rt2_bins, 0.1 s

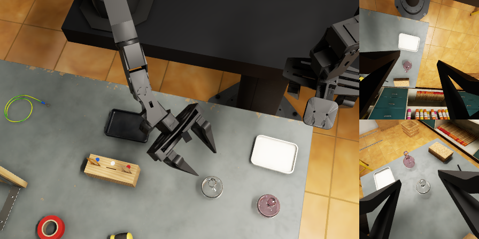R 488 -116 161, 36 71 -61, 92 -38 11, 66. L 347 84 267, -1 6 -100, 9 99 6, 66. Camera 741 -55 966, -38 -15 -91, -25 97 -6

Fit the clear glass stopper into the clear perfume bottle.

0 129 128 129 129 127 128 0 128 128 128 128 128 128 0
